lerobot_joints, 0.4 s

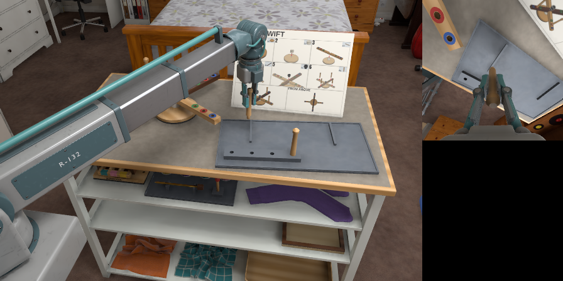R joints 35 95 167 167 0 -95 105, 700 -450 146, 0 0 -100, 64 -77 0, 15. Torso joints 633. Base. Camera -293 -534 778, 76 17 -62, 18 -98 -4
{"j1.pos": 34.7, "j2.pos": 95.1, "j3.pos": 167.1, "j4.pos": 167.1, "j5.pos": 0.0, "j6.pos": -95.3, "j7.pos": 105.4, "grip.pos": 15, "t1.pos": 632.6, "forward.pos": 0.0, "left.pos": 0.0, "turn_left.pos": 0.0}

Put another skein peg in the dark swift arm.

{"j1.pos": 27.1, "j2.pos": 95.6, "j3.pos": 187.2, "j4.pos": 187.1, "j5.pos": 0.2, "j6.pos": -95.7, "j7.pos": 113.0, "grip.pos": 0, "t1.pos": 632.6, "forward.pos": 0.0, "left.pos": 0.0, "turn_left.pos": 0.0}
